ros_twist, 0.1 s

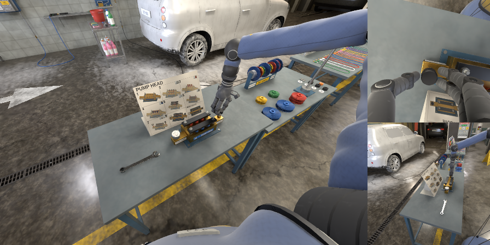R 719 -422 109, 0 0 -100, -41 91 0, 41, tips 0 -32 176, 15 31 178, -15 31 178. Base. Head -15 46. Camera 134 -29 696, 67 -17 -72, -26 -97 0

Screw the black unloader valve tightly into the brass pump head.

twist: {linear: {x: 0.003, y: 0.006, z: 0.003}, angular: {x: -0.01, y: -0.03, z: 1.80}}
gripper: {position: 0.041}
thumb: {thumb_x: 0.000, thumb_y: 0.000, thumb_z: 0.000}
index: {index_x: 0.000, index_y: 0.000, index_z: 0.000}
middle: {middle_x: 0.000, middle_y: 0.000, middle_z: 0.000}
cmd_vel: {linear: {x: 0.000, y: 0.000}, angular: {z: 0.00}}
head: {pan: 0.00, tilt: 0.00}
